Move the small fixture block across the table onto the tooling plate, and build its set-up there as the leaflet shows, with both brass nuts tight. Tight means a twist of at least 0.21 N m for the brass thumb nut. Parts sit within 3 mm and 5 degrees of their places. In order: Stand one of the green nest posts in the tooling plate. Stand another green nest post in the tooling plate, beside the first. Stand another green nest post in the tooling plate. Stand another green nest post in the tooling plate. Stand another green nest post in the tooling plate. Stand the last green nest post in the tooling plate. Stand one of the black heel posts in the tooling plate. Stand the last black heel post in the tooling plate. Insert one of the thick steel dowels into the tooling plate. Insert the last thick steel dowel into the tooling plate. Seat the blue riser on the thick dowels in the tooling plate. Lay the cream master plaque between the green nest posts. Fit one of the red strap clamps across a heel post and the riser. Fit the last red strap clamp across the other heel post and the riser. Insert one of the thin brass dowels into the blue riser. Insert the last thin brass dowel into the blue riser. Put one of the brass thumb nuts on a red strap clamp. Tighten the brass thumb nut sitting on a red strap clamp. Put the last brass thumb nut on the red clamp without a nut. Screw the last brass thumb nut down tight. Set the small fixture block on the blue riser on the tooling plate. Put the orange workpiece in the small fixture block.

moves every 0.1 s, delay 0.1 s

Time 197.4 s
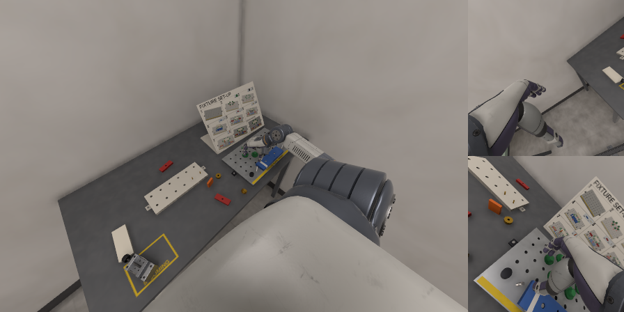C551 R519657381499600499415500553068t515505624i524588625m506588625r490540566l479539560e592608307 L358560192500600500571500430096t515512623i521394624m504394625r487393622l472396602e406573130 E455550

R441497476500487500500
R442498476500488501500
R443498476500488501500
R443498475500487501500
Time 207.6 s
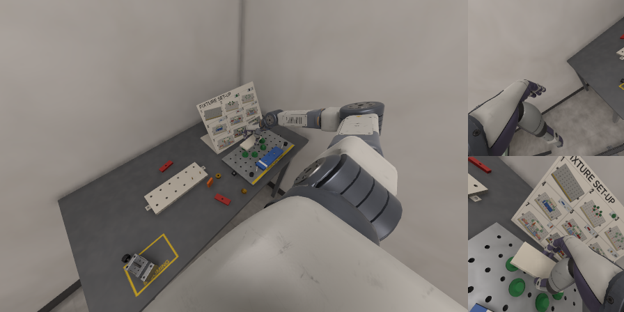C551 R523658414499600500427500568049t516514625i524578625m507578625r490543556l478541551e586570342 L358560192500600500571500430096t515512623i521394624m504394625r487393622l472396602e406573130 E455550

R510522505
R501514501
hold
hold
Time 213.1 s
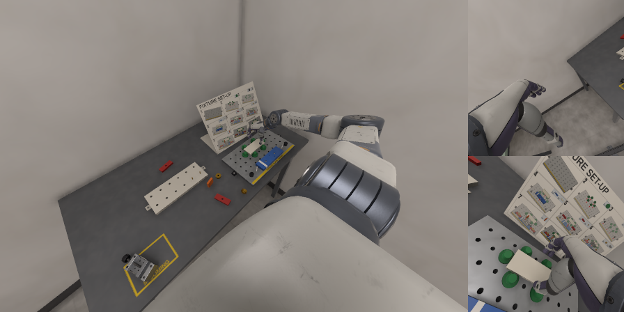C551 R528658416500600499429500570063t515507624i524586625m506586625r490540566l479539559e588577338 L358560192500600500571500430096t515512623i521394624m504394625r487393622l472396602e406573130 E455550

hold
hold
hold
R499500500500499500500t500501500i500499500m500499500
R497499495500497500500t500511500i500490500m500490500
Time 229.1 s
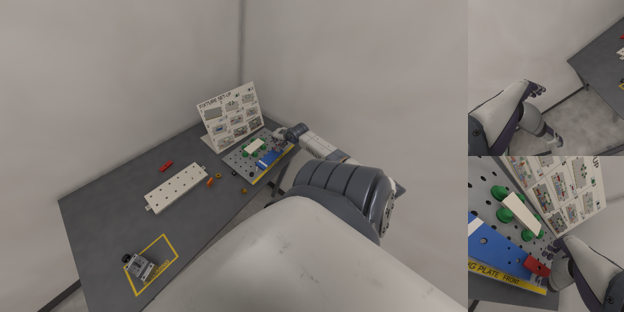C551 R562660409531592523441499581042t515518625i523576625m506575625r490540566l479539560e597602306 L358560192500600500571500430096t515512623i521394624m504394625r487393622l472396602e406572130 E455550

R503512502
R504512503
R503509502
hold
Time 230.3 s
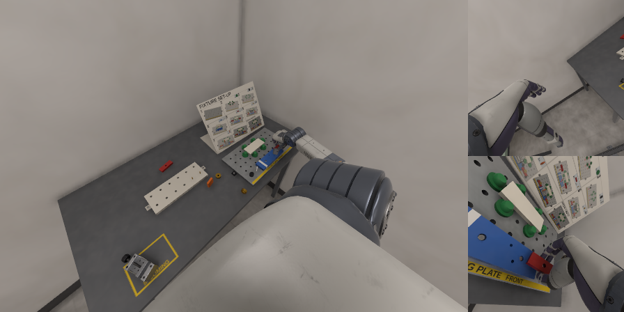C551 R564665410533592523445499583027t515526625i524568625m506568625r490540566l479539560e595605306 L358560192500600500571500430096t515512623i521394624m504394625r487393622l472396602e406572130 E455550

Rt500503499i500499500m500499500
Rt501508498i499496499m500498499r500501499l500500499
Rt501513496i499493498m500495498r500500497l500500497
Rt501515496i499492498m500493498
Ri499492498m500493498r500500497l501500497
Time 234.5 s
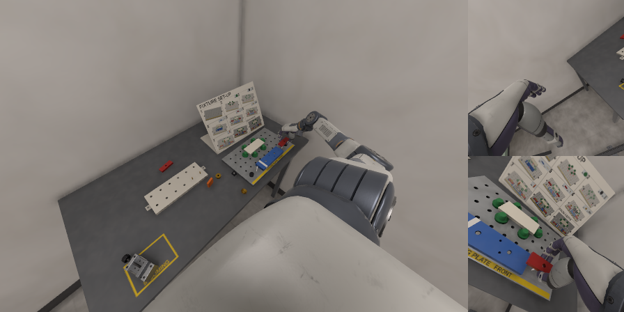C551 R571661415500600502429499570023t516528624i524566625m506566625r490543556l478542550e594594321 L358560192500600500571500430096t515512623i521394624m504394625r487393622l472396602e406573130 E455550

R499505500
R499505500
hold
hold
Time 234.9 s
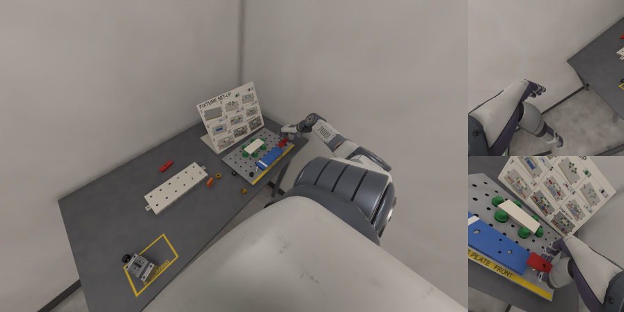C551 R570663415500600502429499571023t516528624i524566625m506566625r490543556l478542550e593595321 L358560192500600500571500430096t515512623i521394624m504394625r487393622l472396602e406573130 E455550

hold
R500503499
R500507499
R500510500
R500509501
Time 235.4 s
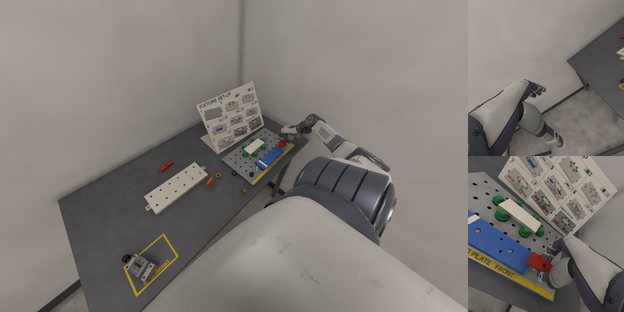C551 R570665415500600502429499571023t516528624i524566625m506566625r490543556l478542550e592596321 L358560192500600500571500430096t515512623i521394624m504394625r487393622l472396602e406573130 E455550

R500509500
R500508499t500511497i500494498m500495498
R500505500t500504499i500498499m500498499
R500502500t500499500i500501500m500501500
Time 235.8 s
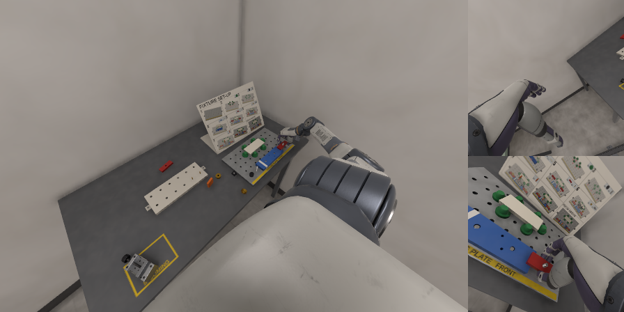C551 R570669415500600502429499571023t515528624i524566625m506566625r490543556l478542550e590598321 L358560192500600500571500430096t515512623i521394624m504394625r487393622l472396602e406573130 E455550

Rt500497500i500504500m500503500
Rt500495500i500505500m500505500
Rt500493500i500506500m500506500r500498503l500498504
Rt500495500i500503500m500504500r500497504l500499503
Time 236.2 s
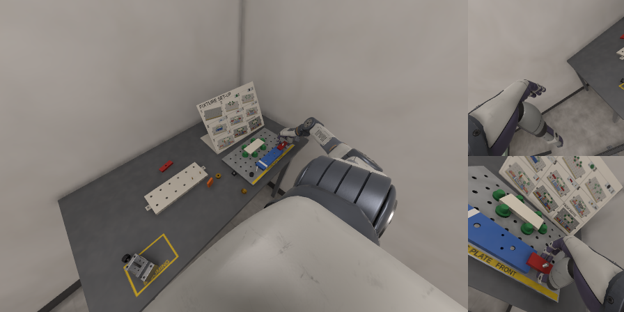C551 R570669415500600502429498571030t515524624i524570625m506569625r490543556l478542550e590599322 L358560192500600500571500430096t515512623i521394624m504394625r487393622l472396602e406573130 E455550

Rt500498500r500499505l501498506
Rr500499503l501499503
Rl500500502
Rr500500502l500500502
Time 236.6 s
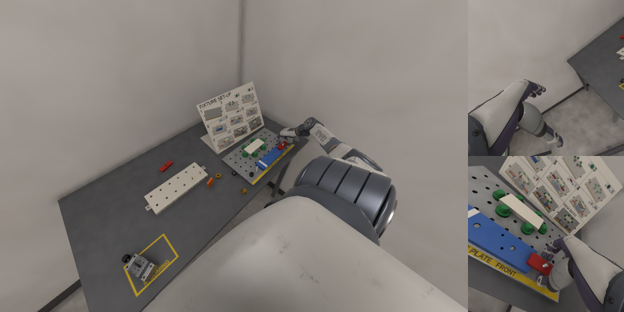C551 R570669415500600502429499571038t515520624i524573625m506573625r490541561l479539556e590599322 L358560192500600500571500430096t515512623i521394624m504394625r487393622l472396602e406573130 E455550

Rr500500502
hold
Rr500500502l500500502
R500496500r500500502
R500488500r500500502e508491499
R498478498
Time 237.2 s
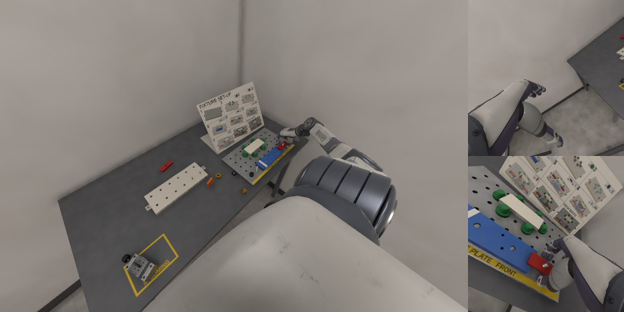C551 R570669415500600502429499571038t515520624i524573625m506573625r490540564l478539559e590598322 L358560192500600500571500430096t515512623i521394624m504394625r487393622l472396602e406573130 E455550

R493469494
R482471485500499500500t500498500i500502500m500502500
R467483473
R456494464500498500500
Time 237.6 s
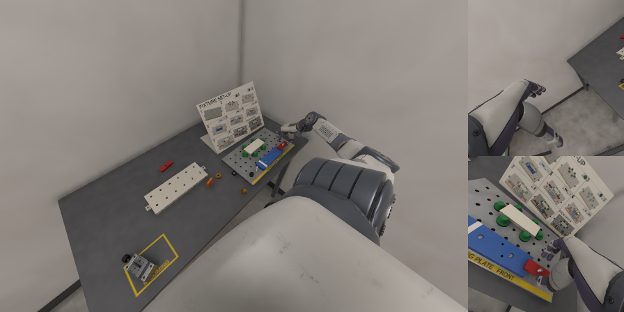C551 R567659413500600502429498571039t515520624i524573625m506574625r490540566l478539560e597593318 L358560192500600500571500430096t515512623i521394624m504394625r487393622l472396602e406573130 E455550

R451498460
R452497461499498500500
R451498461499498501500e507498488
R452498462499498501500
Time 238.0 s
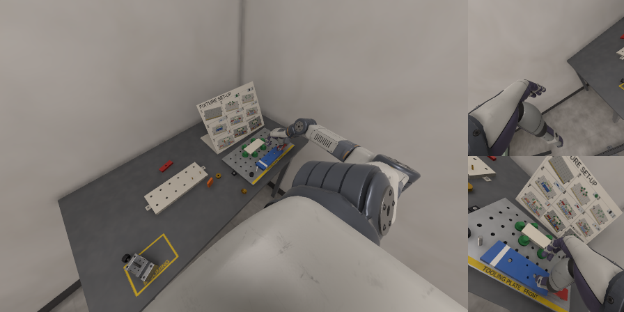C551 R550657398501600502428499569042t515518624i524575625m506575625r490540566l478539560e602592310 L358560192500600500571500430096t515512623i521394624m504394625r487393622l472396602e406573130 E455550

R451498461499498501500
R451498461499498500500
R451498462500498500500
R449498464500498500500
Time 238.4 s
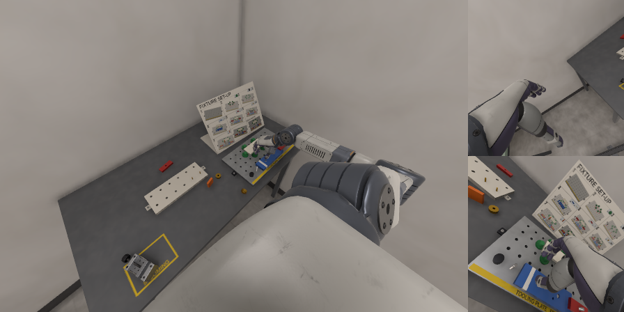C551 R531656383500600502426499567042t515518624i524575625m506575625r490540566l478539560e603593307 L358560192500600500571500430096t515512623i521394624m504394625r487393622l472396602e406573130 E455550

R447498466500498501500
R446499470499498501500
R444499473499497500500
R442499478
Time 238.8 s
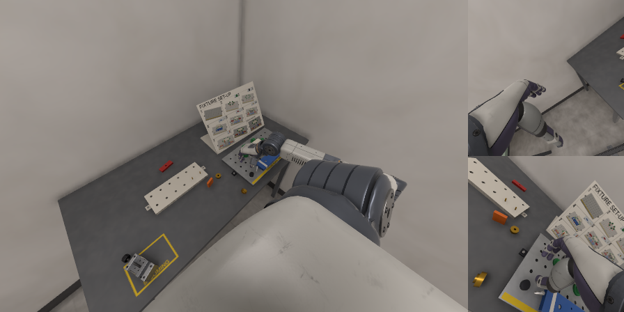C551 R514656371500600502424499565042t515518624i524575625m506575625r490540566l478539560e597601307 L358560192500600500571500430096t515512623i521394624m504394625r487393622l472396602e406573130 E455550

R441499483500498500500
R439500487500498501500e452534514
R439500492500497500500e448532514
R438501497499497500500
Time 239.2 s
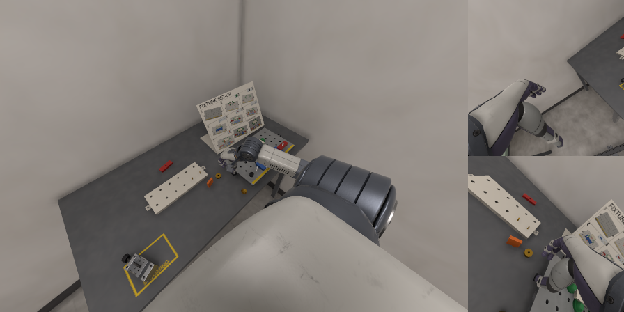C551 R488655362500600501422499563042t515518624i524575625m506575625r490540566l478539560e582613313 L358560192500600500571500429096t515512623i521394624m504394625r487393622l472396602e406572130 E455550

R438501502
R439502506500498501500
R439502510500498501500
R439502514500497500500
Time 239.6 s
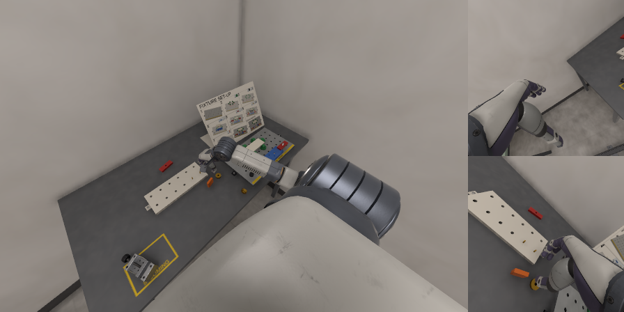C551 R464656362501600500420500561042t515518624i524575625m506575625r490540566l478539560e559622318 L358560192500600500571500430096t515512623i521394624m504394625r487393622l472396602e406572130 E455550

R441502517
R442502519500498501500
R442502520500498501500
R441502521500498501500
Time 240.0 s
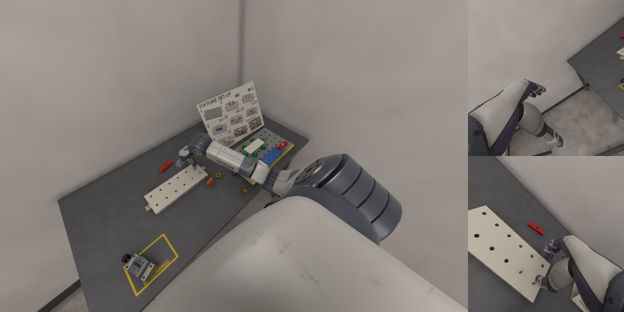C551 R443656367501600500419501558042t515518624i524575625m506575625r490540566l478539560e535623324 L358560192500600500571500430096t515512623i521394624m504394625r487393622l472396602e406572130 E455550

R442503521
R441503521500498501500
R442504521
R450512518501498501500
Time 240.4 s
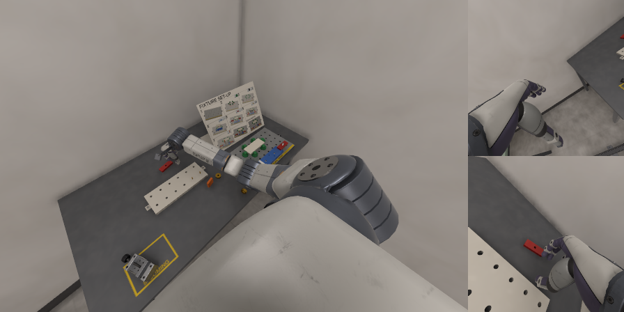C551 R417657376501600499417501556042t515518624i524575625m506575625r490540566l478539560e511616328 L358560192500600500571500430096t515512623i521394624m504394625r487393622l472396602e406572130 E455550

R464527512
R481535507
R493533503
R500523501
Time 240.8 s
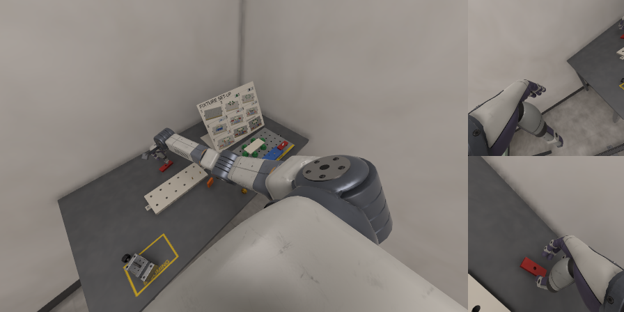C551 R402665381501600500416501554042t515518624i524575625m506575625r490540566l478539560e493606328 L358560192500600500571500430096t515512623i521394624m504394625r487393622l472396602e406572130 E455550

hold
R501504500500500500500
hold
hold
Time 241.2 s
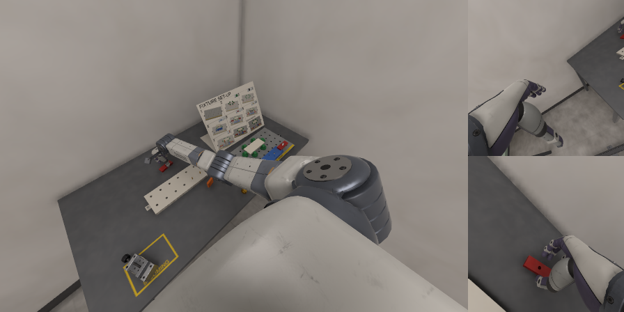C551 R401671381500600500416500554042t515518624i524575625m506575625r490540566l478539560e490605327 L358560192500600500571500430096t515512623i521394624m504394625r487393622l472396602e406572130 E455550

hold
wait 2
R501506502
R501512503500501500500
R500516502
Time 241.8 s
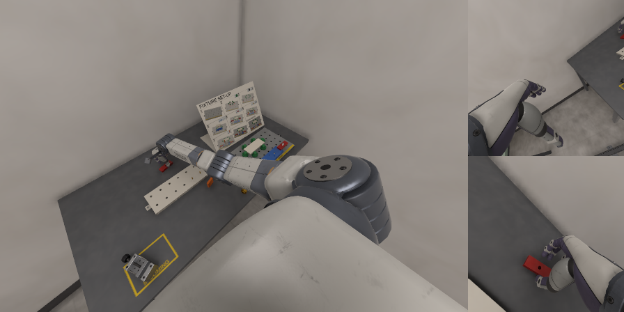C551 R401671382500600500416500554042t515518624i524575625m506575625r490540566l478539560e490605327 L358560192500600500571500430096t515512623i521394624m504394625r487393622l472396602e406572130 E455550

R499515501
R499509500
hold
hold
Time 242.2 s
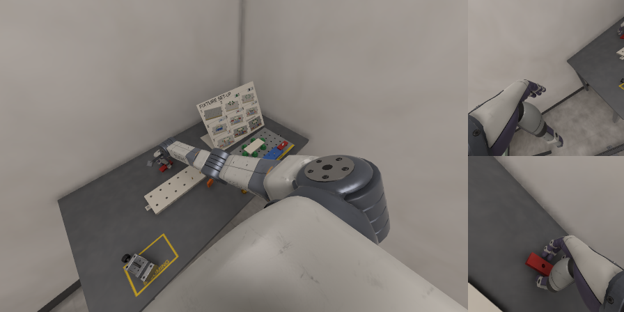C551 R402677382500600500416500555042t515518624i524575625m506575625r490540566l478539560e486602326 L358560192500600500571500430096t515512623i521394624m504394625r487393622l472396602e406572130 E455550

Rt500506500i500496500m500496500
hold
Rt500506500i500496500m500496500
Rt500505500i500496500m500496500
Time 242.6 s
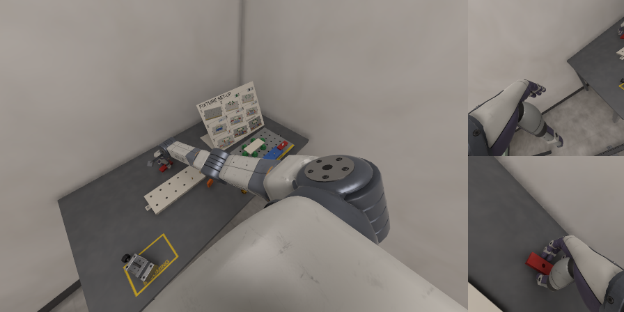C551 R402677382500600500416500555033t515523624i524571625m506572625r490540566l478539560e486602326 L358560192500600500571500430096t515512623i521394624m504394625r487393622l472396602e406572130 E455550

Rt500504500i500496500m500496500
Rt500504500i500496500m500496500
Rt500499500i500496500m500496500
Rt500501500i499500500m500501500
Rt500507498i499498499m500498499r500500499
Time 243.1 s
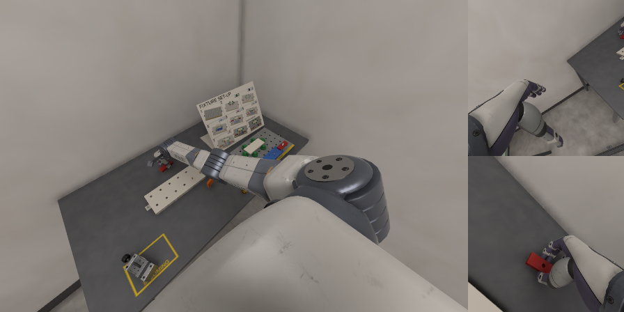C551 R402677382500600500416500555026t515526625i524567625m506567625r490540566l478539560e486602326 L358560192500600500571500430096t515512623i521394624m504394625r487393622l472396602e406572130 E455550

Rt501513497i499497499m500496499r500500497l501500498
Rt501516496i499494499m500494498
R500500500t501514497i499493499m500494498r500500497l501500497
Rt501513496i499492498m500493497r500500497
Rl500500498
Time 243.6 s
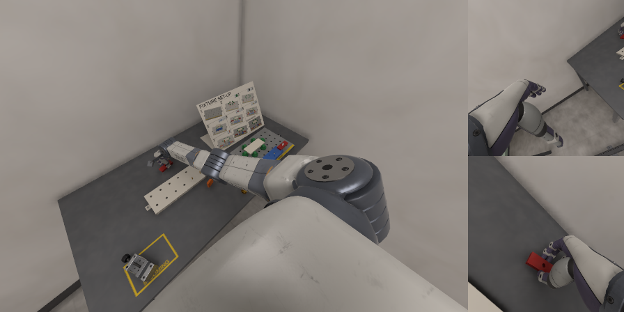C551 R402677382500600500416500555023t515529624i523567625m507567625r490540562l479540557e486603326 L358560192500600500571500430096t515512623i521394624m504394625r487393622l472396602e406572130 E455550

Rm499493498r500500497l500500498
Ri500493498l500500498
Rr500500497l500501498
hold
Rr499501498l500501498
hold
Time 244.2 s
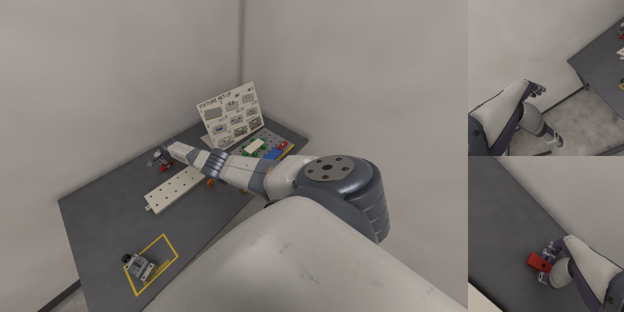C551 R402677382500600500416500555023t515528624i524566625m506567625r491540558l479540554e486603326 L358560192500600500571500430096t515512623i521394624m504394625r487393622l472396602e406572130 E455550

hold
R500494500r500501499l500501499
R500486500
R500475500
R503467500r500502499l500500499
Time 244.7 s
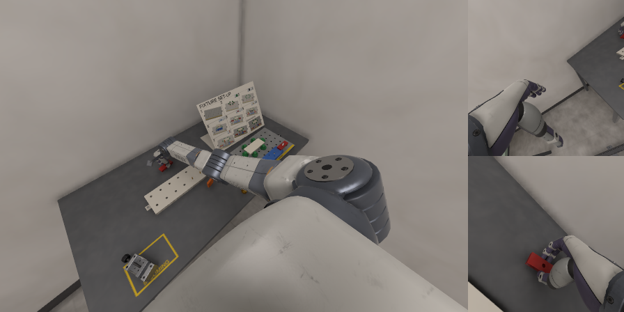C551 R402675382500600500416500555023t515528624i524566625m506567625r490542556l478542552e488604326 L358560192500600500571500430096t515512623i521394624m504394625r487393622l472396602e406572130 E455550

R518465499
R536469497500501500500
R553479496500502500500
R559487496499503500500
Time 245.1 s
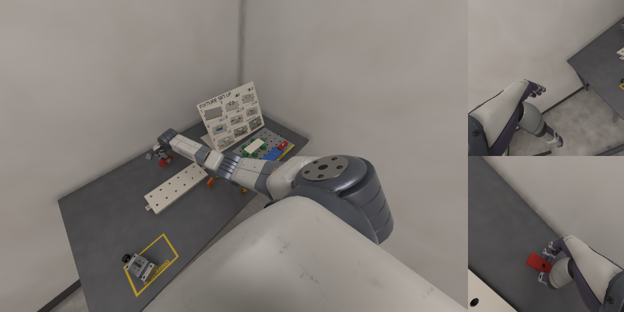C551 R408663382500600500417500555023t515528624i524566625m506567625r490543556l478542551e500611328 L358560192500600500571500430096t515512623i521394624m504394625r487393622l472396602e406572130 E455550

R563493496499503500500
R562494495499503500500
R562494495500503500500
R562494495499503499500
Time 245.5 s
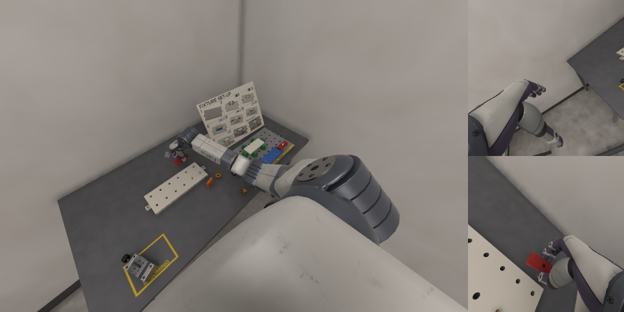C551 R428659380500600500419500558023t515528624i524566625m506567625r490543555l478542551e523620328 L358560192500600500571500430096t515512623i521394624m504394625r487393622l472396602e406572130 E455550

R563494495499503499500e560500496
R563494496499503500500
R563495496499503500500
R563496496500503500500
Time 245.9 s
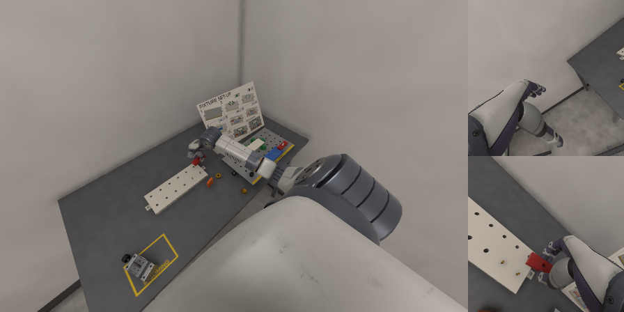C551 R455657378500600500421500562023t515528624i524566625m506567625r490543555l478542551e547621326 L358560192500600500571500430096t515512623i521394624m504394625r487393622l472396602e406573130 E455550

R563496495500503500500
R561496495
R562496496499503500500
R562497496499503500500
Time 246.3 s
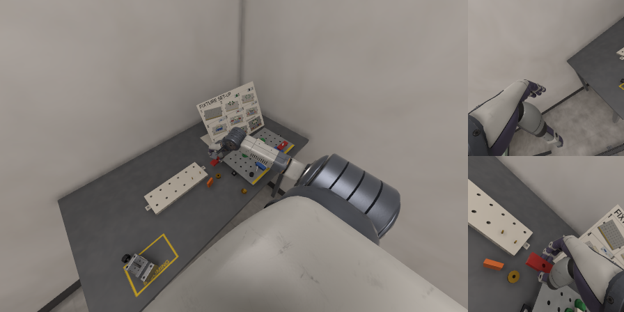C551 R476656377499600500423499564023t515528624i524566625m506567625r490543555l478542551e570616321 L358560192500600500571500430096t515512623i521394624m504394625r487393622l472396602e406573130 E455550

R563497496499503500500
R562497495500502500500
R562497495500503500500e542474470
R561499495e536478467
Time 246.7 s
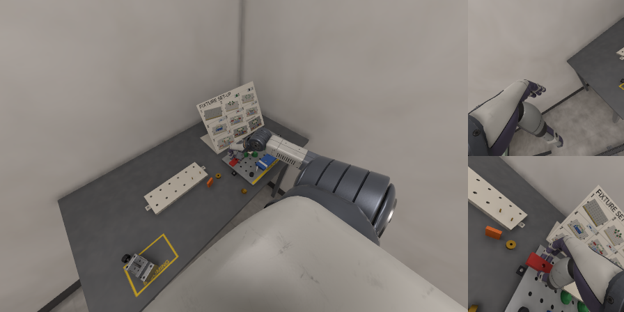C551 R503654375499600500426499567023t515528624i524566625m506567625r490543555l478542551e590605313 L358560192500600500571500430096t515512623i521394624m504394625r487393622l472396602e406573130 E455550

R555504496499503500500e527483469
R548510497
R529516498
R513519499
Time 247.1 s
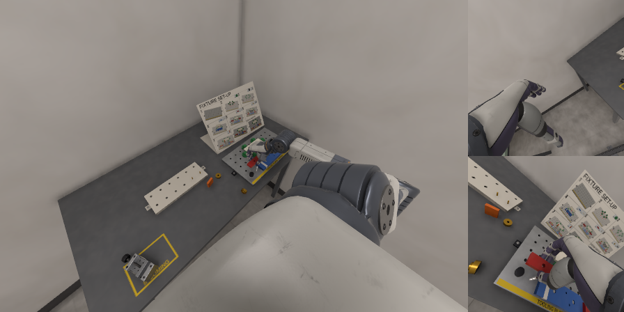C551 R525655374498600499428499570023t515528624i524566625m506567625r490543555l478542551e602598301 L358560192500600500571500430096t515512623i521394624m504394625r487393622l472396602e406573130 E455550

R502514500
hold
R499500500
hold
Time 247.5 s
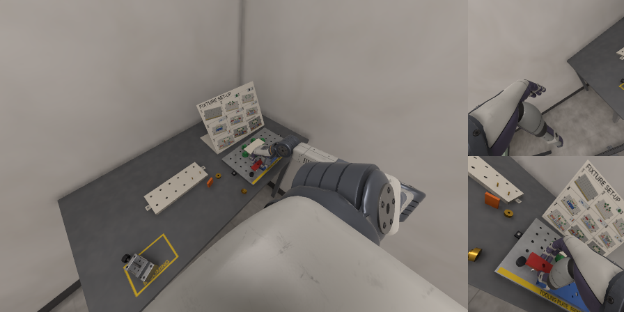C551 R529661373499600499428500570023t515528624i524566625m506567625r490543555l478542551e603598299 L358560192500600500571500430096t515512623i521394624m504394625r487393622l472396602e406573130 E455550

hold
hold
hold
R499500499501501500500
R499501498502501500500
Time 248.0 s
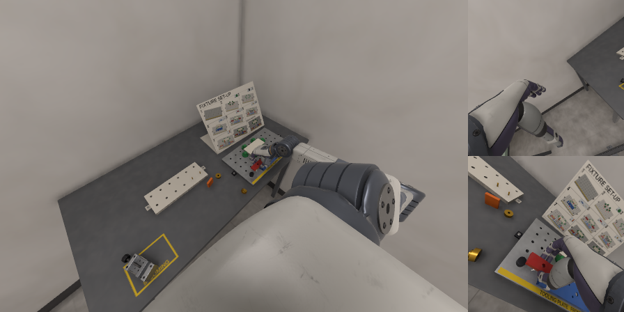C551 R528661373499600499429500570023t515528624i524566625m506567625r490543555l478542551e602599299 L358560192500600500571500430096t515512623i521394624m504394625r487393622l472396602e406572130 E455550

R499502498
R500503499
R500504500
R500504500
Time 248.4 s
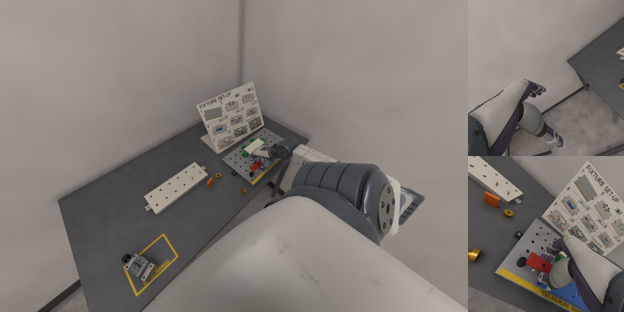C551 R528662373499600501429498571023t515528624i524566625m506567625r490543555l478542551e602600297 L358560192500600500571500430096t515512623i521394624m504394625r487393622l472396602e406573130 E455550

hold
hold
hold
R500503500
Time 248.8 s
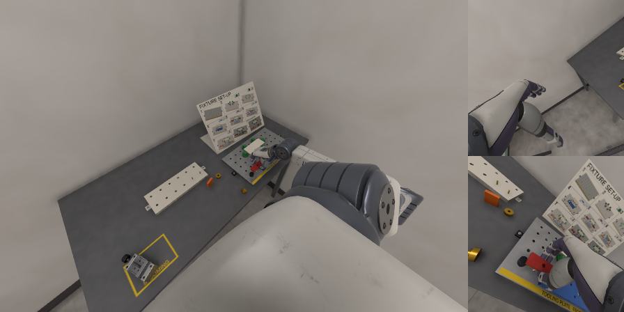C551 R528663373499600501429499571023t515528624i524566625m506567625r490543555l478542551e602600297 L358560192500600500571500430096t515512623i521394624m504394625r487393622l472396602e406572130 E455550

R500507500
R500510500
R500510500
R500510500
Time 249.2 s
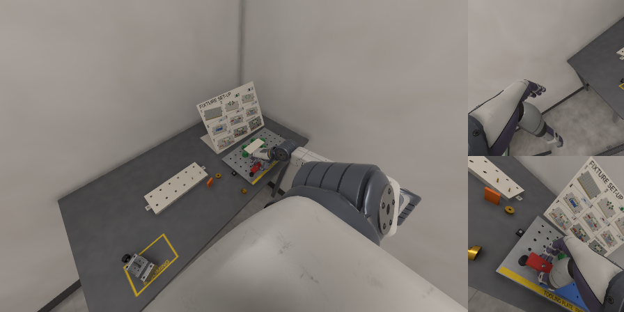C551 R528666373499600501429499571023t515528624i524566625m506567625r490543555l478542551e601601297 L358560192500600500571500430096t515512623i521394624m504394625r487393622l472396602e406572130 E455550

R500508500t501510498i499495499m500495498
R500505500t500503499i500498499m500498499
Rt500499500i500501500m500501500
Rt500497500i500503500m500503500
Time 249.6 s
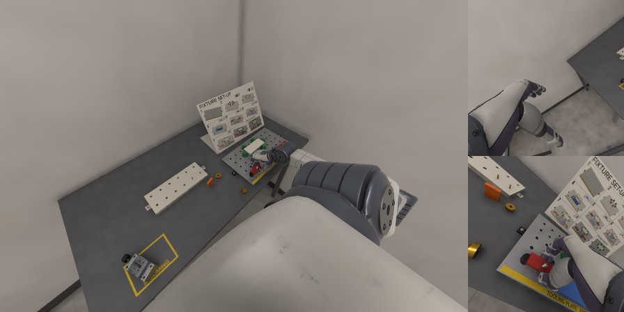C551 R528669373499600501429499571025t515527624i524567625m506567625r490543555l478542551e600602297 L358560192500600500571500430096t515512623i521394624m504394625r487393622l472396602e406573130 E455550

Rt500496500i500505500m500505500
Rt500494500i500506500m500506500r500498504l501498504
Ri500504500m500504500l500499503
Rr500498507l501498506
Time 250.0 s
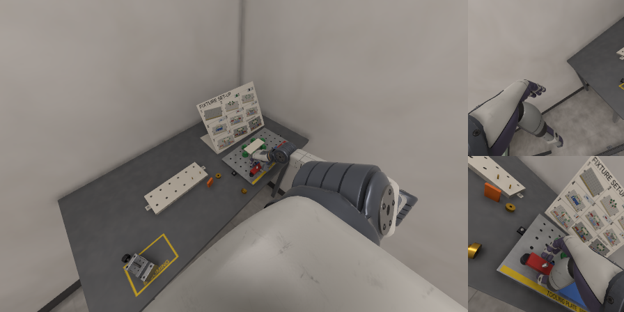C551 R528669373499600501429498571036t515522624i524573625m506573625r490542558l478540553e600602297 L358560192500600500571500430096t515512623i521394624m504394625r487393622l472396602e406573130 E455550

Rr500500504l500500503
Rr500500502l500500503
Rr500500502l500500502
hold
Rr500500502
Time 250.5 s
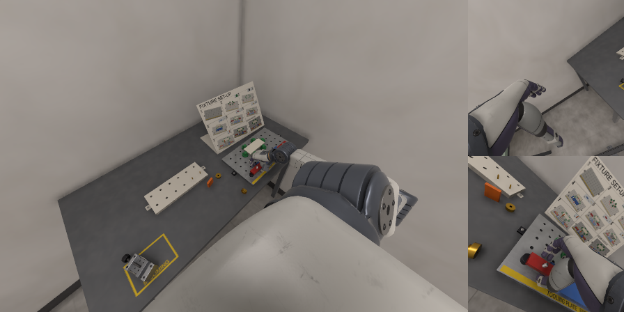C551 R528669373499600501429499571038t515520624i524573625m506574625r490541563l478540558e600602297 L358560192500600500571500430096t515512623i521394624m504394625r487393622l472396602e406573130 E455550

Rr500500502l501500501
R500496500
R500489500r500499501
R500478500
R500468500
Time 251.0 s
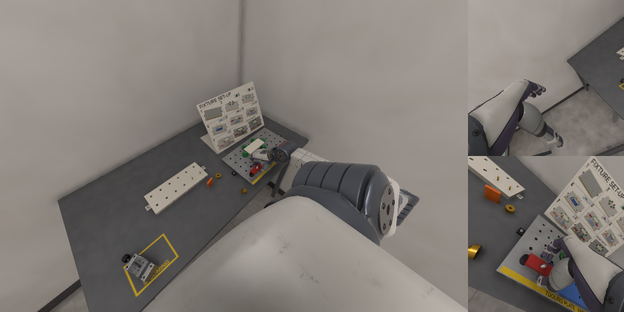C551 R528666373499600501429499571038t515520624i524573625m506574625r490540566l479539559e601602297 L358560192500600500571500430096t515512623i521394624m504394625r487393622l472396602e406572130 E455550

R500466500
R500470500
R500481500
R499490500
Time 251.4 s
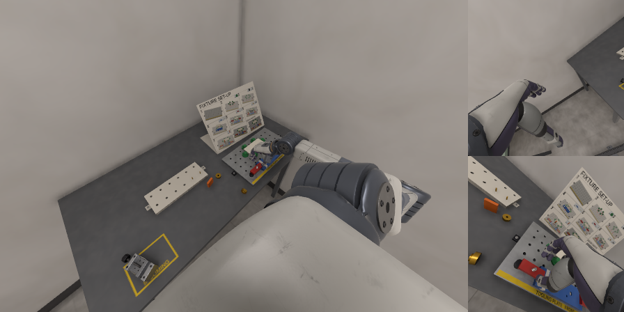C551 R528654373499600501429498571038t515520624i524573625m506574625r490540566l479539559e604597298 L358560192500600500571500430096t515512623i521394624m504394625r487393622l472396602e406573130 E455550

hold
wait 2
Ri500502501m500499500
Rt500493501i498509502m499491496
Rt500481502i496521502m499478480
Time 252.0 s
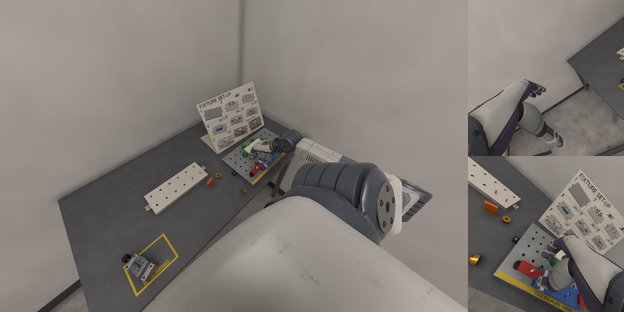C551 R528653373499600501429499571039t515520624i524574625m506573625r490540566l479539559e604597298 L358560192500600500571500430096t515512623i521394624m504394625r487393622l472396602e406573130 E455550

Rt500473500i495526499m500472461
Rt500476497i494521496m501481457
Ri495511497m501493472
Rm501499491
